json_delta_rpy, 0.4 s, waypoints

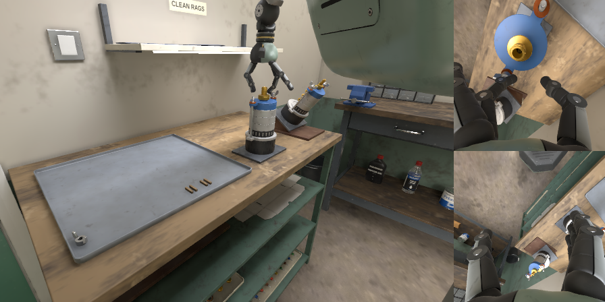R 449 -184 362, 0 0 -100, 0 100 0, 126, tips 0 -75 145, 23 74 147, 0 74 147, -23 74 147. L 670 82 225, -1 0 -100, 31 95 0, 40, tips 0 29 145, 23 -102 129, 0 -29 147, -23 -100 131. Base. Camera -153 219 343, 92 -2 -40, -2 -100 2

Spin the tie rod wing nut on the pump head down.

{"right": {"position": {"x": 0.4, "y": -0.6, "z": -0.2}}, "left": {"position": {"x": 14.8, "y": -27.2, "z": 0.0}, "rotation": {"roll": 0.2, "pitch": -0.1, "yaw": 0.0}, "grip": 0.29, "thumb": {"thumb_x": 0.0, "thumb_y": 0.1, "thumb_z": -0.1}, "index": {"index_x": 0.0, "index_y": 0.0, "index_z": 0.8}, "middle": {"middle_x": 0.0, "middle_y": 2.2, "middle_z": -0.5}, "ring": {"ring_x": 0.0, "ring_y": -2.9, "ring_z": -2.9}}}
